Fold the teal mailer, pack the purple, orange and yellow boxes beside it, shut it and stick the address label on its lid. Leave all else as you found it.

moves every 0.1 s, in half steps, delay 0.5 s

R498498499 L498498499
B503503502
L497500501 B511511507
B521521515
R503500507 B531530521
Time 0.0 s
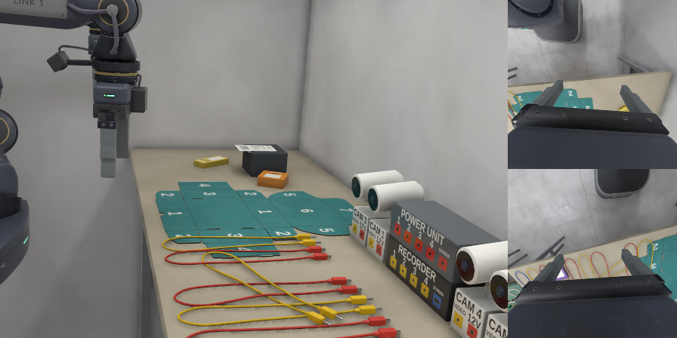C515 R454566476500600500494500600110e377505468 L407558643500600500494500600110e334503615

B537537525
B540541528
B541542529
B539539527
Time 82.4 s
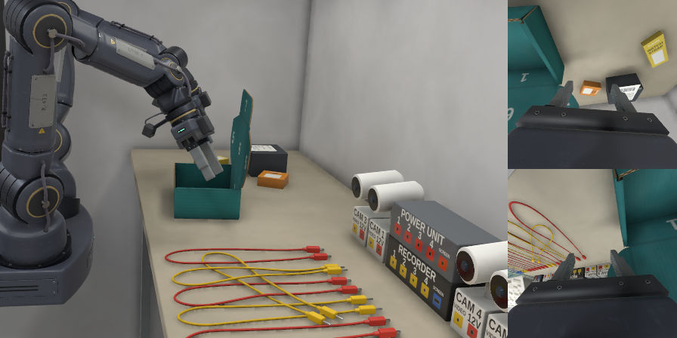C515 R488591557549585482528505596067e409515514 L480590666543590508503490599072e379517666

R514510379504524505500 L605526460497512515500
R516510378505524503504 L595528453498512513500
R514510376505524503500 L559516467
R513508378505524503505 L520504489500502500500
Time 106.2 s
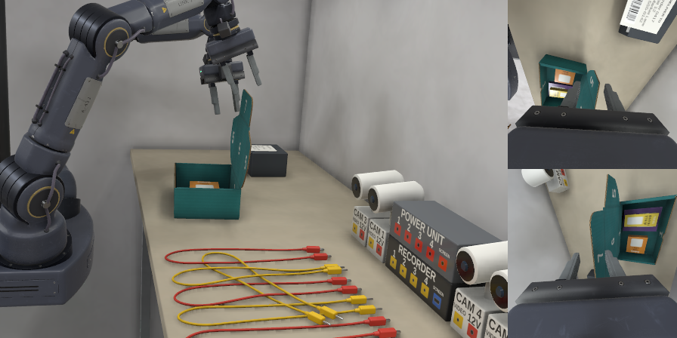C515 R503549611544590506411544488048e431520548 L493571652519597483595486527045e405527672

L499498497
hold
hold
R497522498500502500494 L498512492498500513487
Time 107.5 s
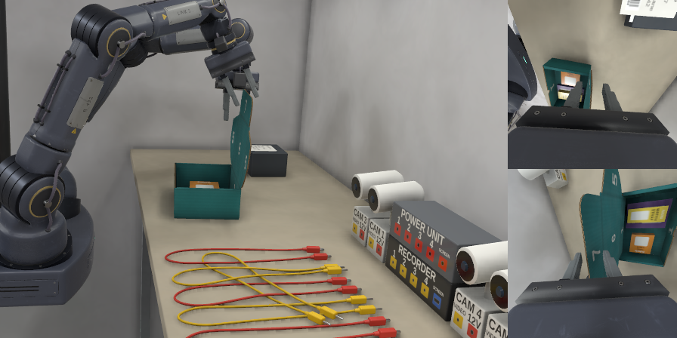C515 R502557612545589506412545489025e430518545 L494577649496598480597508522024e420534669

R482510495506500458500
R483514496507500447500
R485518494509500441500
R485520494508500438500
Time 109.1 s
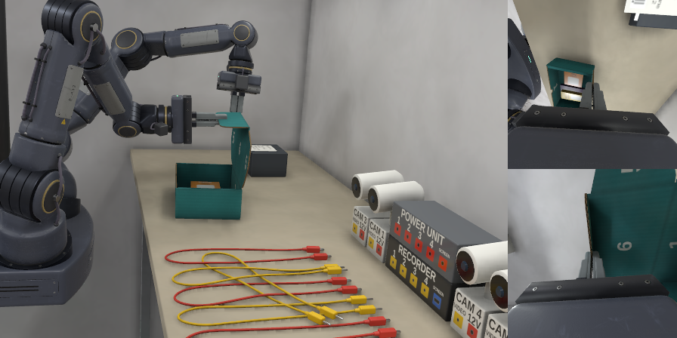C515 R491568610599500513500600500003e414514545 L494577649496598480597509522002e420534669

R494468498493500546500 L497500501
R472454495496498527517
R466464458500498517500
R478486415504498519500
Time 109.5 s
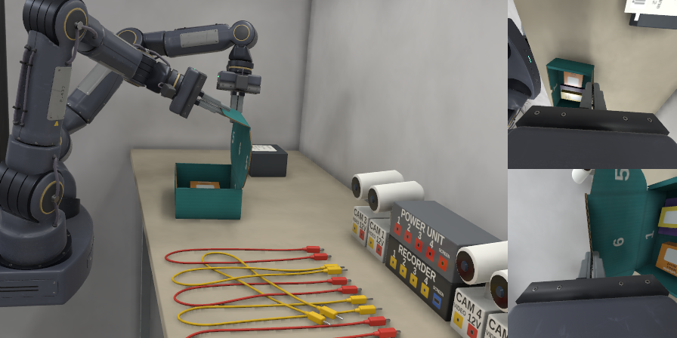C515 R492562610585552511448585493003e414513533 L494577649496598480597509522002e420534669

R487504394504498522500
R489510391503498521505
R495516393503496524500
R508522404504496529504
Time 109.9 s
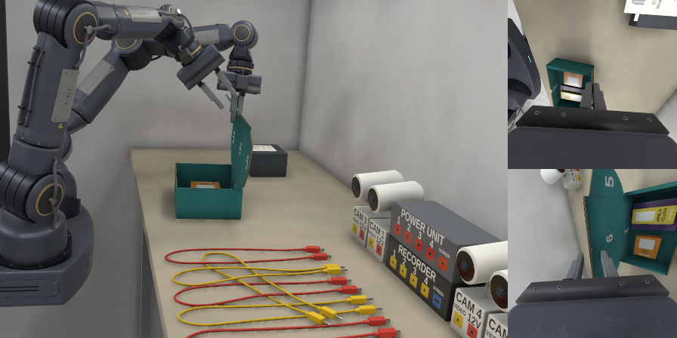C515 R490555609565576509425565490032e416514531 L494577649496598480597509522002e420534669

R536534423504496534500
R564546452505494535504
R582554471506494538500
R583550484506494538500
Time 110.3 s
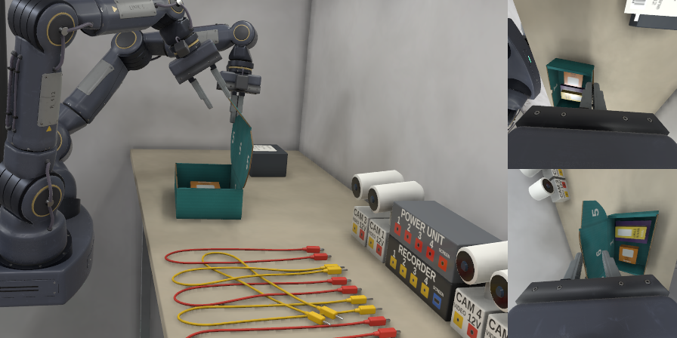C515 R487556587552585513416553490037e409515515 L494577649496598480597509522002e420534669

R554534491503496524500
R519514496502498508500
R497498501
hold
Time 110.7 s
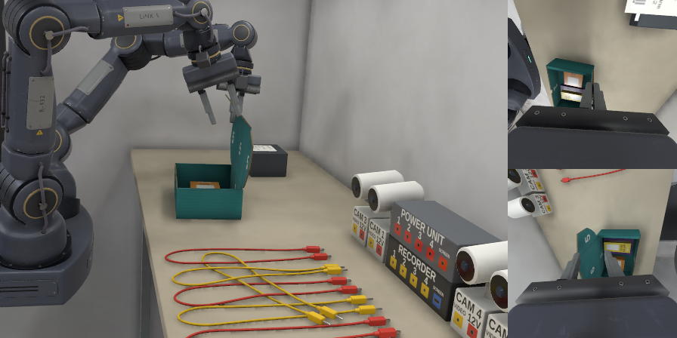C515 R497565572527594518405530488045e418516520 L494577649496598480597509522002e420534669

hold
hold
hold
R497498501
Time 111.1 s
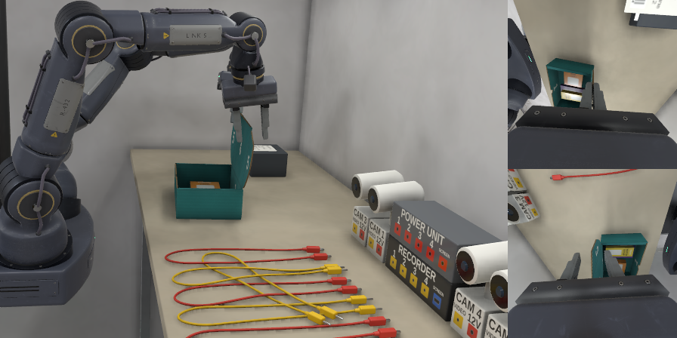C515 R507571570512597521402515486045e428518525 L494577649496598480597509522002e420534669

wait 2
R497512505498500511487
R495524511497498522475
R497530512496498527500
R495526511496498524460
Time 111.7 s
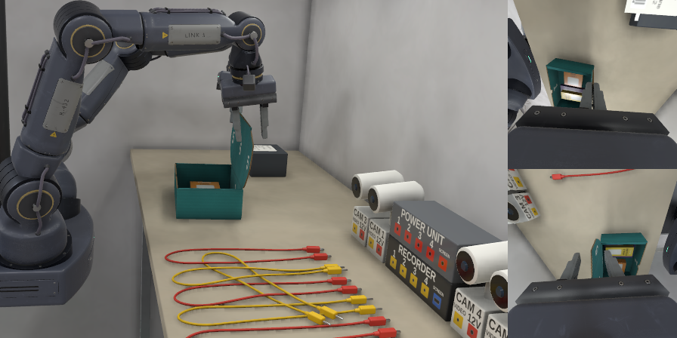C515 R506571570513597521402516486045e428518525 L494577649496598480597509522002e420534669

R494516505497498515460
R496504502499498504470
hold
hold
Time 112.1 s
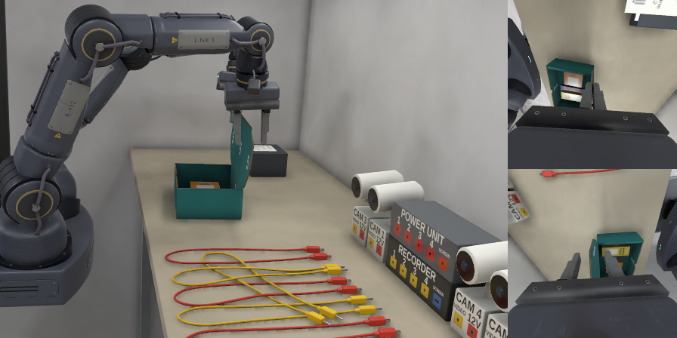C515 R506575572499598519401502485044e434521529 L494577649495598480597509522002e420534669

R498498499
R498498499501502498500 L497498501500498500500
R494498498499510497500 L489498498501488496500
R489498498499520497500 L479498495501476491500
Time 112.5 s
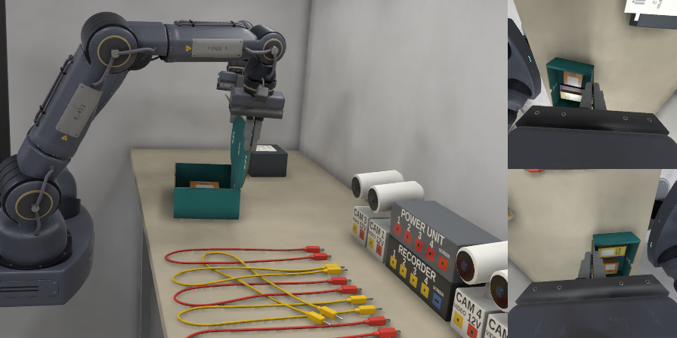C515 R506577573493598518401495484002e438522531 L494577649496598480597508522002e420534669

R482498498499530497500 L476498493502468494500
R479498498499538497500 L480498491502464497500
R478498500499544497500 L481498489502460497500
R477498501499546497500 L479498488501458498500
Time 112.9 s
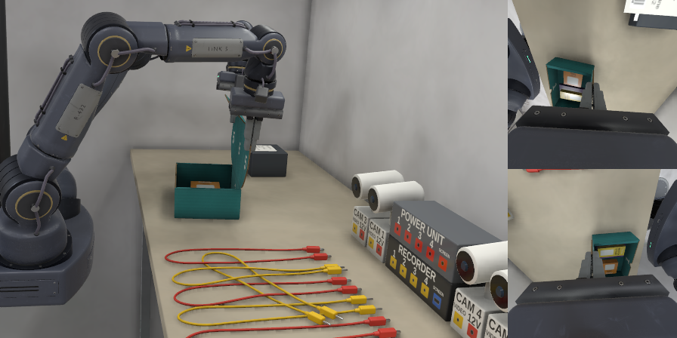C515 R505577573493598518401495487002e437522531 L494577649499598480596506526002e417532670

R476500503499546497500 L480498487501458498500
R477500506499546497500 L483500486501458498500
R476500508499546497500 L483500486499458497500
R477500509501546498500 L484500484499458497500
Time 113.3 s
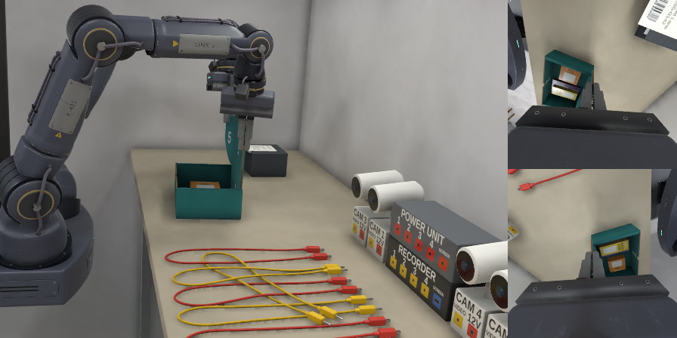C515 R501577573501598519401498514002e430519528 L489577647508598483586502551002e407527670

R479500510501546498500 L485500483499458497500
R480500511501546498500 L486500481499458497500
R481500514501546498500 L488500482499456497500
R483500515501546498500 L489500480499456497500
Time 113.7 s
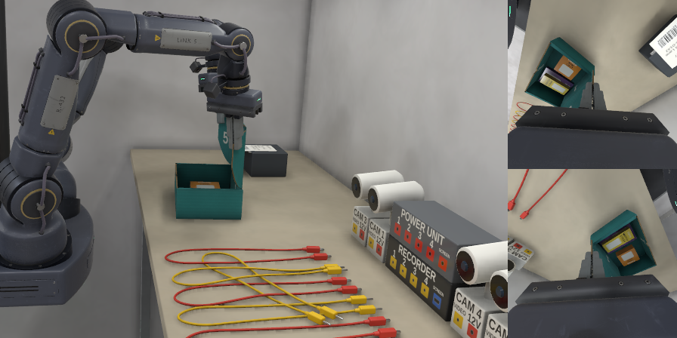C515 R497577574510598517412500548002e423516526 L486577645515598487565500576002e400522668

R482500516501546498500 L492500480499458497500
R483500518501546498500 L492500480498458496500
R486500517504544498500 L494500481498458496500
R488502518504544498500 L495500479498458496500
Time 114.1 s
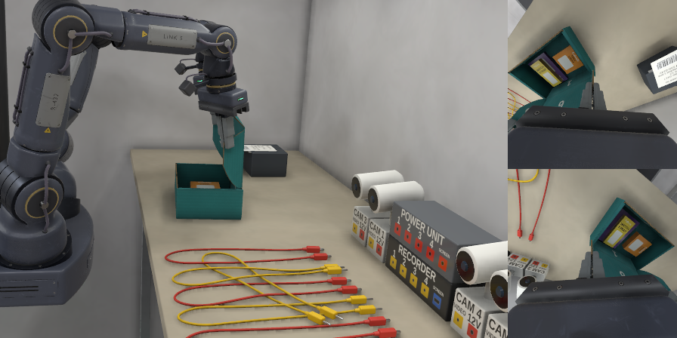C515 R493577577517598513434501575002e418515525 L483577641520598493537499593002e395520665

R489500519503546499500 L497500479497458498500
R492500519503542499500 L499500480497462498500
R494500513502526497500 L497500486498474496500
R494502505502510494500 L496502492499490494500
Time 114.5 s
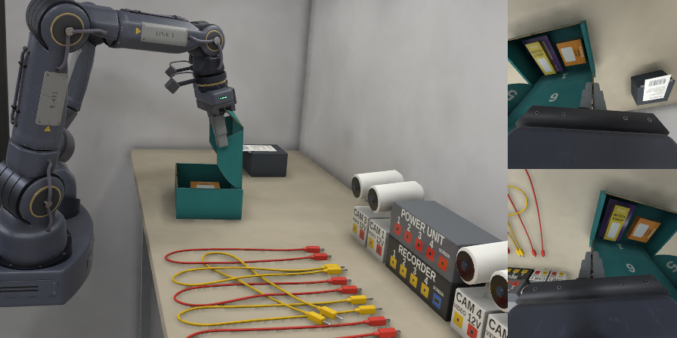C515 R490578580522597508464501593002e416514526 L482578637524597500505499600002e393518662

R487506501503502488500 L489506495501498488500
R479510498504500481500 L480510494504500481500
R472518495505498472500 L473518494506502470500
R468524493505496465500 L469522496508504464500
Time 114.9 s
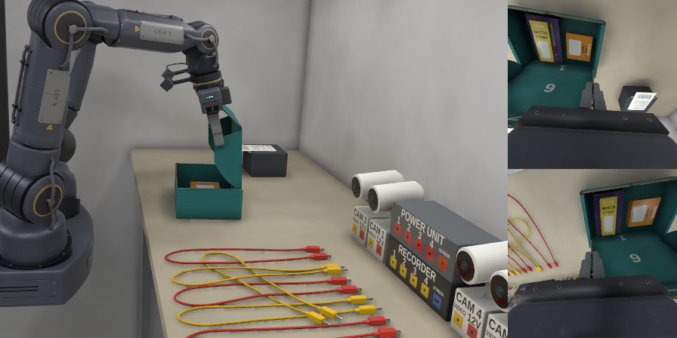C515 R488578584525597502493500600002e416514530 L481578634525597505477500597002e394518660

R467528492505494460500 L466528496508506460500
R468534490503492456500 L468532497510506456500
R471536493503492456500 L470534499512506457500
R476532493504494462500 L475532498510506463500
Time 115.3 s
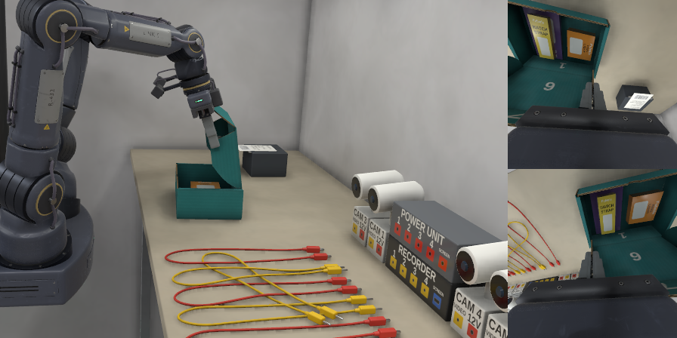C515 R485581583540591504494498600002e410513523 L478580633540591508476502597002e384516661

R485520497503496478500 L485520497506504477500
hold
R499500502500500500500
hold
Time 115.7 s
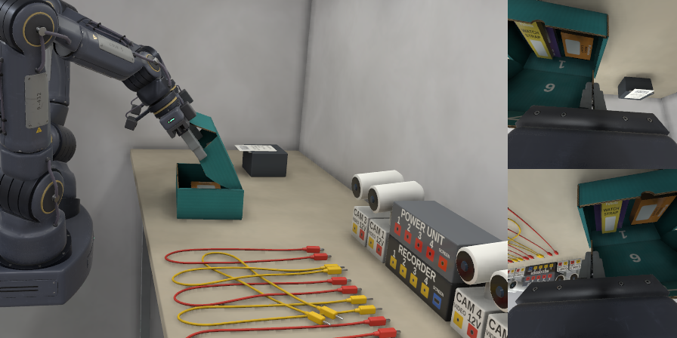C515 R479588582567573509488498599002e405515513 L471587633567573511481502598002e369516662

hold
R500498500500500500514
hold
hold
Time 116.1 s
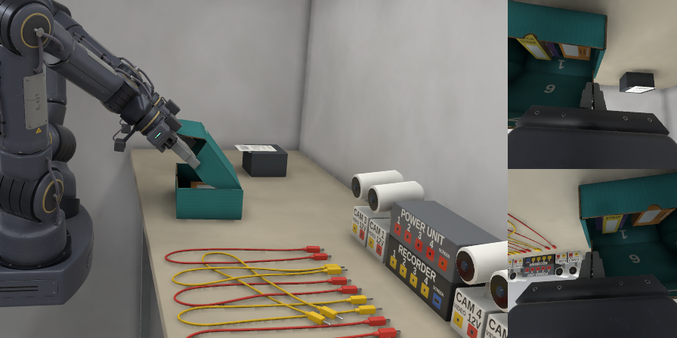C515 R477590581574566511487499599002e404515512 L469590632574566512483501599002e366517663

hold
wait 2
R497498498
R486490493
R472482488
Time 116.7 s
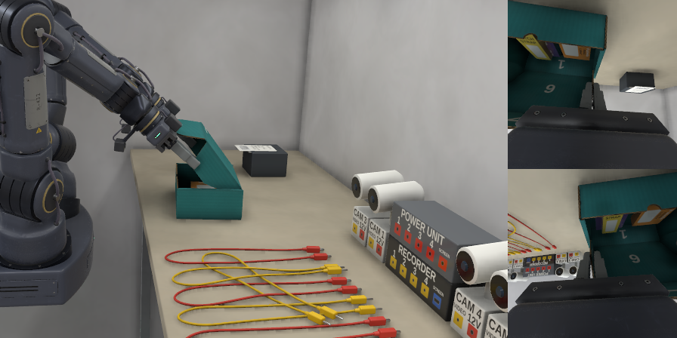C515 R477590582574566511487499599016e404515512 L469590632574566512483501599002e366517663

R467480485
R469478481499496502506
R480472472489478509500
R492466458477460516513 L498500499
R502462455475452519500e488542424 L498500499
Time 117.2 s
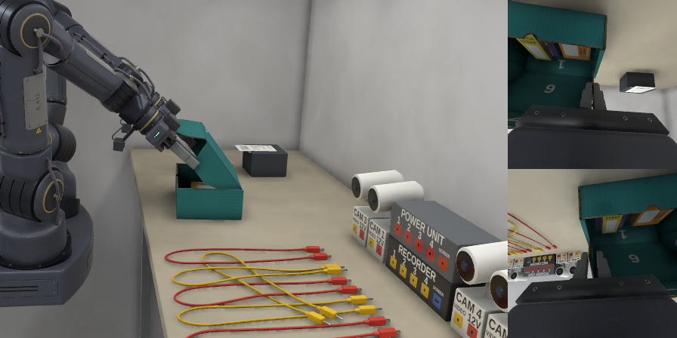C515 R475589581574566511487499599016e403516508 L469590632574566512483501599002e366517663

R503462461473448518506
R502462479473448518500
R503464499473450518506
R508464527473450518500
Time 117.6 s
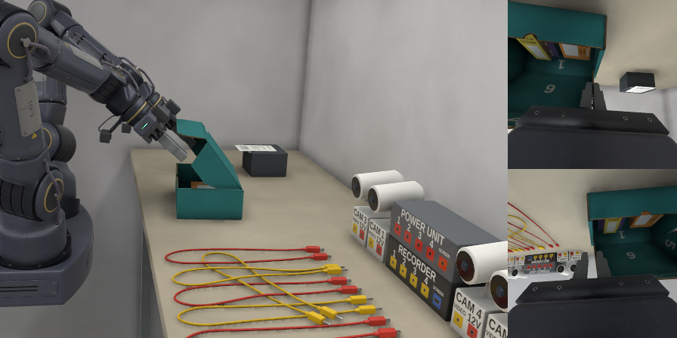C515 R469583575570570515475504597027e399522494 L469590632574566512483501599002e366517663

R512462554473448518506
R515464573472448517500
R515466581473448518506
R514470587473448518500
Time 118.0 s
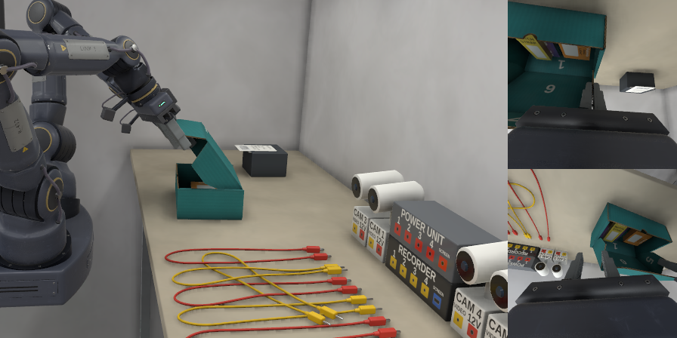C515 R470575569551583524440514579040e400526489 L469590632574566512483501599002e366517663

R510476592473448518506
R503488599476450518500
R497500607476452518504
R494514602480458515500e546528628
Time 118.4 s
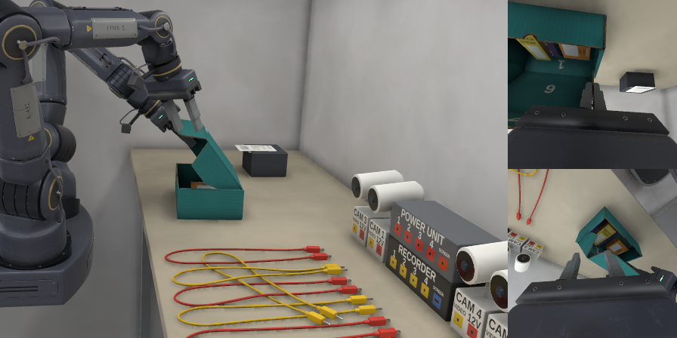C515 R473567581529593521413517547052e404514515 L469590632574566512483501599002e366517663

R494526588485466512500e537532605
R495538554491480506500
R496544519497492501500
R497530501500498500500
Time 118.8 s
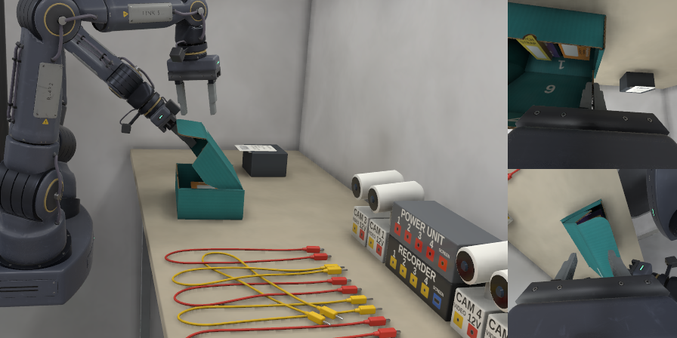C515 R475563601509599509401508508063e414514548 L469590632574566512483501599002e366517663

hold
R498498499
R498498499
L498500499500500500514
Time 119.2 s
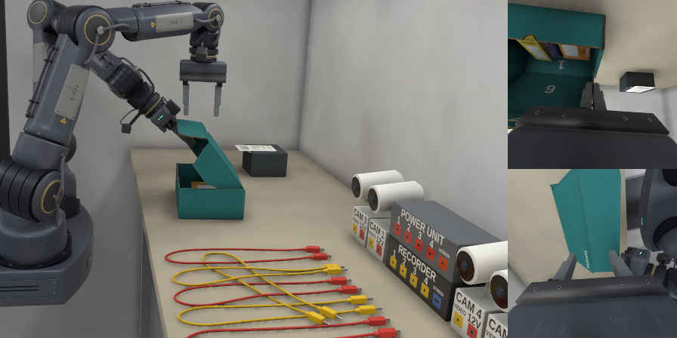C515 R474570617500600500401500487063e419519562 L469590633574566512483501599002e366517663

hold
hold
hold
hold
hold
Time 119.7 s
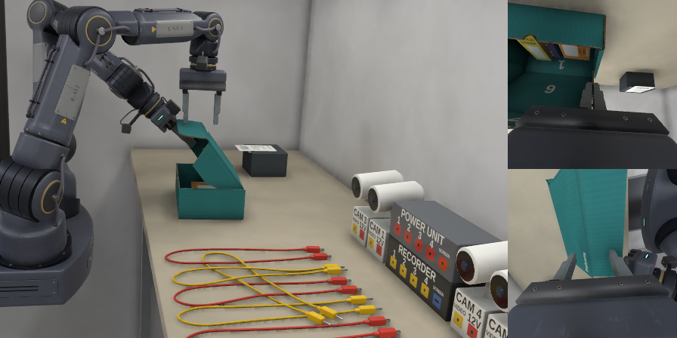C515 R474573618500600500401500486063e419519562 L469590633574566512483501599002e366517663

L497496498
L484488499
L468482500
L463478501
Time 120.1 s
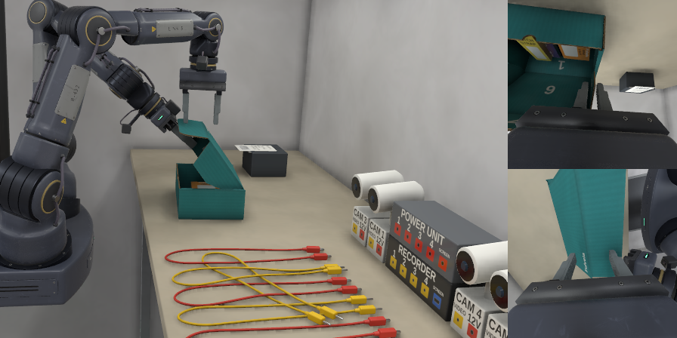C515 R474573618500600500401500486063e419519562 L469590633574566512483501599016e366517663

L465478505496498502500
L475486526482488516500
L486496549466478532496
L493498553459474540500
L498500549456474540495
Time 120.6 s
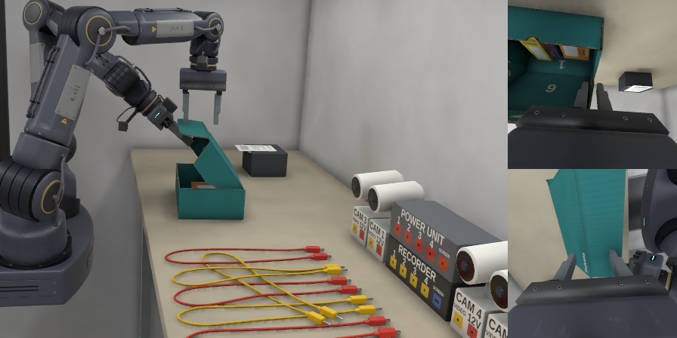C515 R474573618500600500401500486063e419519562 L465588633574566512483501599016e359518663

L508504542455472542500
L521508533456472540500
L536514522456472540500
L549518514456472540500
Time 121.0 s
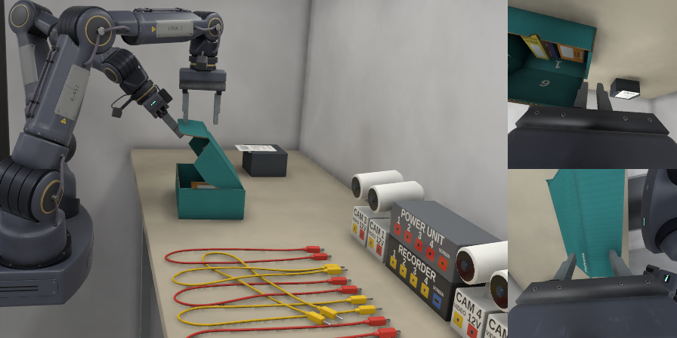C515 R474573617500600500401500486063e419519562 L461586641561579507471514595016e355519663

L558520508457472538500
L563520507456472540497
L564520505456472540500
L567520502456472540500
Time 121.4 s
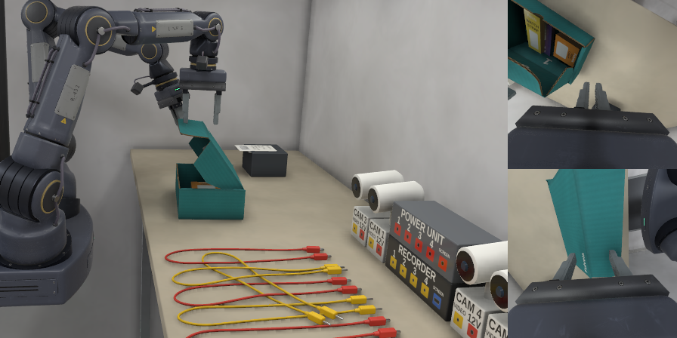C515 R474573618500600500401500486063e419519562 L464587650534593487445531578011e371516662

L569520491457472538500
L575524478457472538495
L582528457458472537500
L584532441461474536500
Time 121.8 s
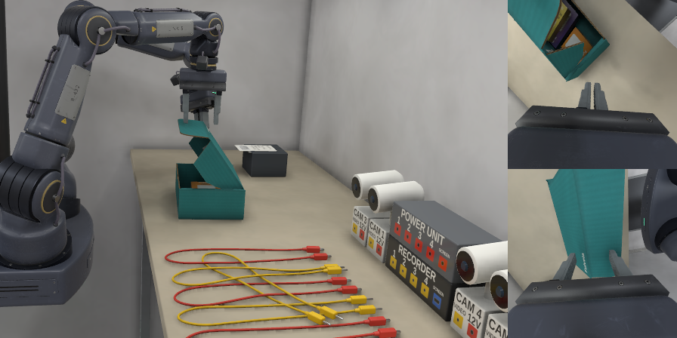C515 R474573618500600500401500486063e419519562 L477591652510591461421531552005e400521664

L564538430468480529500
L539542425477484520500
L509536434489490509500
L488534439496496502500
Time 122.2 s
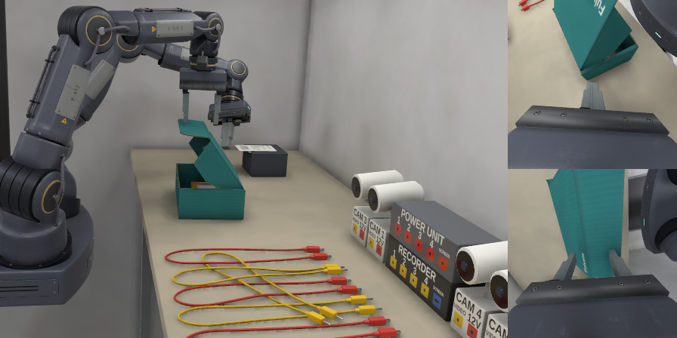C515 R474573618500600500401500486063e419519562 L494597649495575433405517526000e425538668

L479532442
L478532447
L487518469
hold
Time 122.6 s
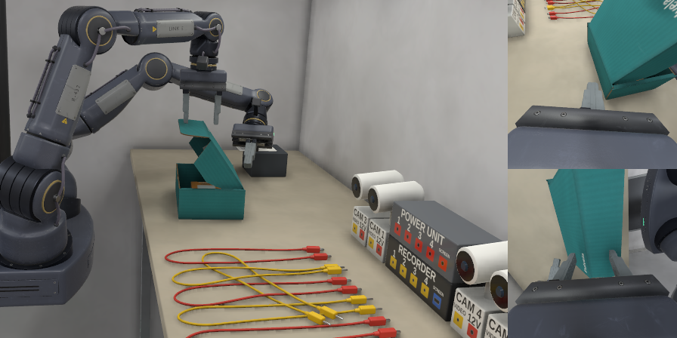C515 R475573618500600500401500486063e419518562 L506606634492557418401500510000e436549667

L498498499500500500500
hold
hold
hold
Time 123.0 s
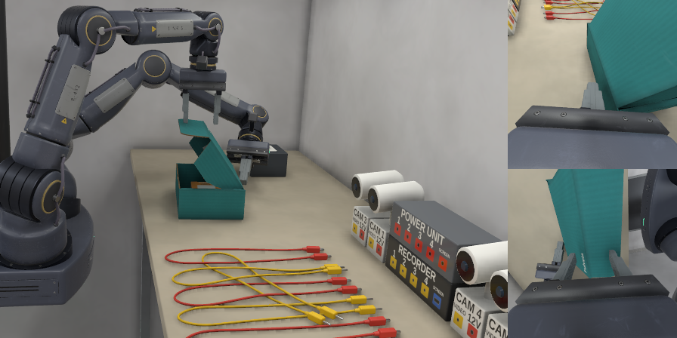C515 R474573618500600500401500486063e419519562 L502613623492557418400500509000e435546665

hold
R499500497
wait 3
R496510495500498500503 L497500498
R493524493500496500506 L496500499500498500500
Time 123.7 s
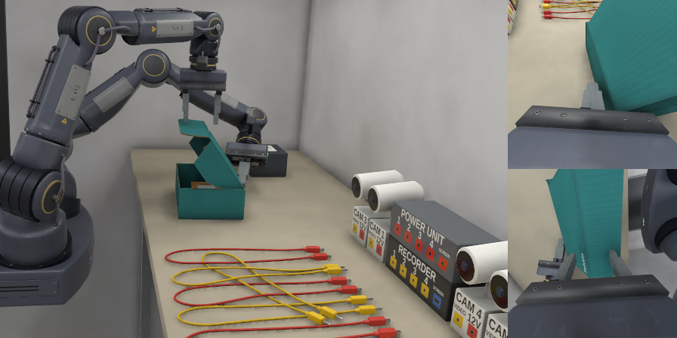C515 R474573618500600500401500486063e419519562 L502613622492556418400500509000e435546665

R484534492 L496498499
R477540494 L494498498500498500500
R477544494
R482544495
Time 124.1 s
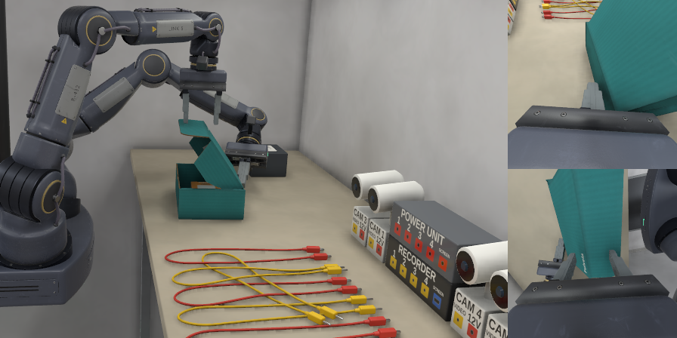C515 R474574617500600500401500486063e419518562 L501613622492556418400500509000e435546665

R488538497
R492530497501500498495
R497524498502500494500
R501518498502500489489
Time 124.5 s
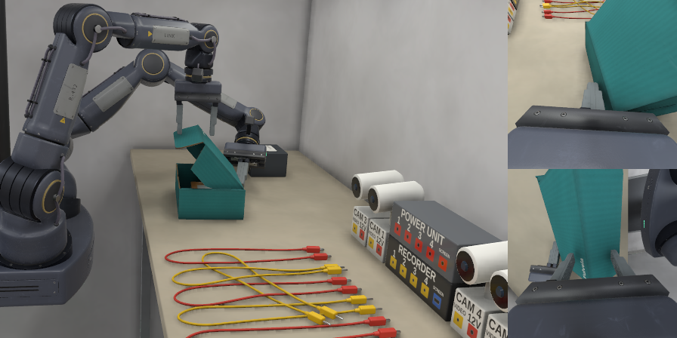C515 R471582616500600500401500485069e417517559 L501613622493556418400500508000e434545665

R506512499503500485500
R506506499504500481495
R506504499504500481500
R507502500504500481496e477494499
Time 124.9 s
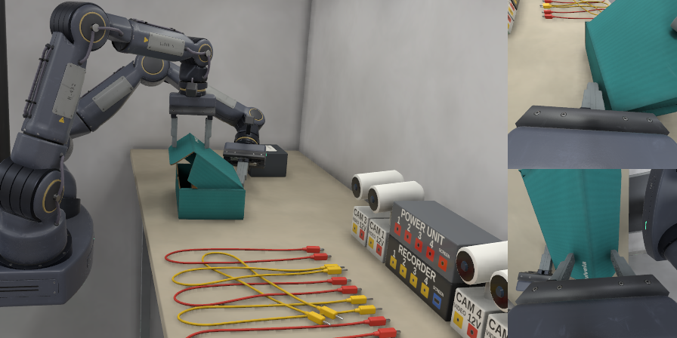C515 R469589616501600500401501485066e416517559 L501613623493556418400500508000e434545665

R507504500504500481500
R506506499502500482497
R506508499502500482500 L497498498
R504508498504502481500
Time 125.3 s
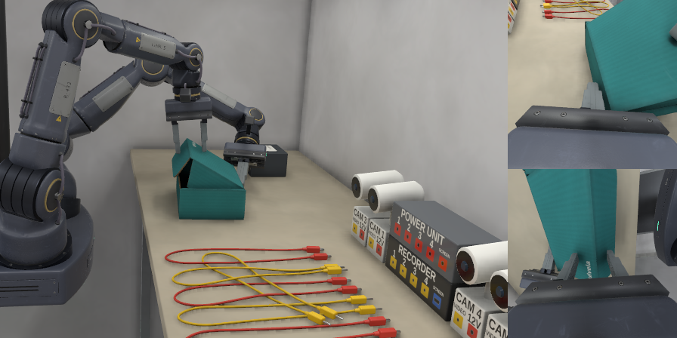C515 R470591616513599502402514484054e412515556 L501613623494556418400500508000e434545665

R502510497504502481500
R501512498504500481500
R499516497504500481500
R499520497504500481497
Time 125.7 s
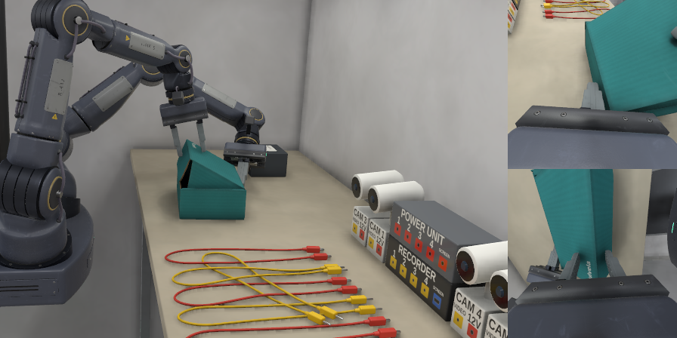C515 R470593616525597504405526485048e407514556 L501613623494556418400500507000e434545665

R498524496502500482500
R498526496502500487500
R498526496
hold
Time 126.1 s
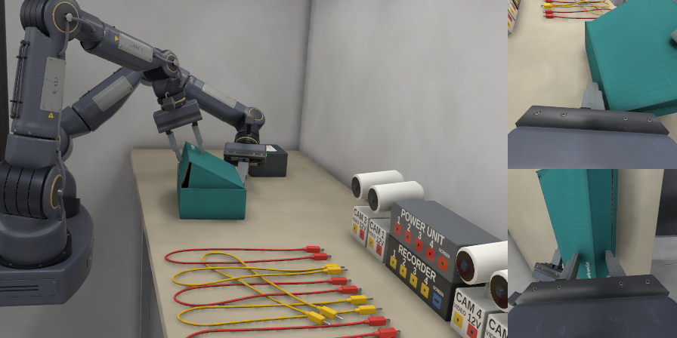C515 R470594616538592507409539486049e403513554 L501613623494557418400500507000e435545665

hold
hold
hold
R495526497495502518510
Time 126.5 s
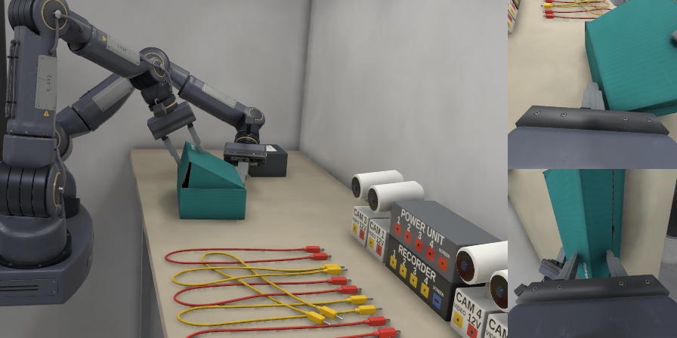C515 R470595616548587509414549487051e398513554 L501613623494557418400500507000e435545665

R491530496493502532500
R486534495491502538500
R480538494491500542515
R480542494492500543500
R485540494492500543500
R485548494491500542500
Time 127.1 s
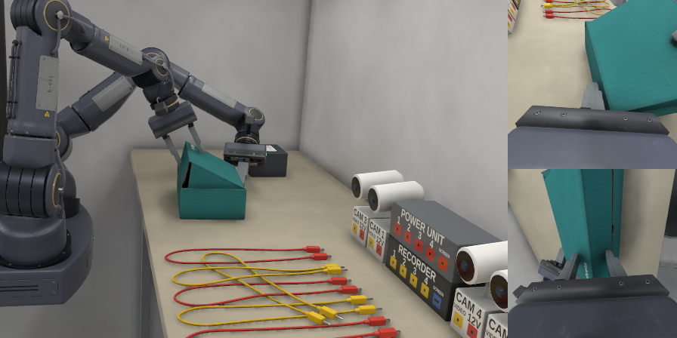C515 R470595616541591507410542487049e402513554 L501613623494557418400500507000e435545665

R485556494490500539500
R500500500500500500500 L500500500500500500500
hold
hold
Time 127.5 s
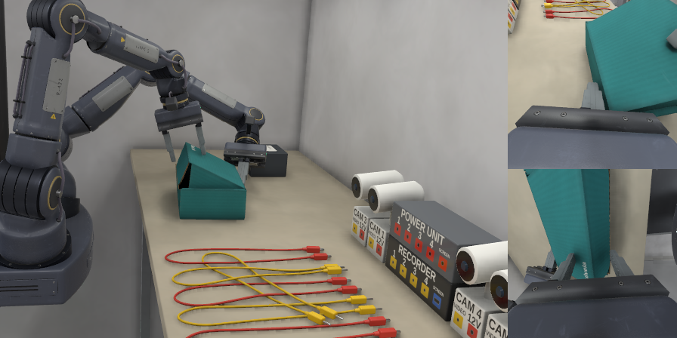C515 R468594616521598504403522486066e409514555 L501613623494557418400500507000e435545665

hold
L497496498
hold
R499498497499500504500
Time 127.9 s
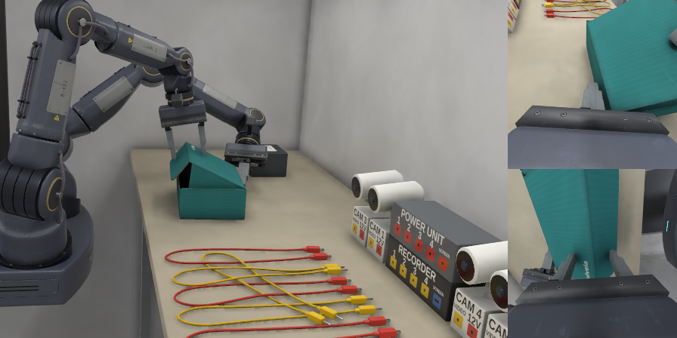C515 R468594617520598504403521486065e410515555 L502614623495557418400500507000e435545665

R502490497495500514500
R508482496493500524500
R511478498496500524500
R510478500498500518496
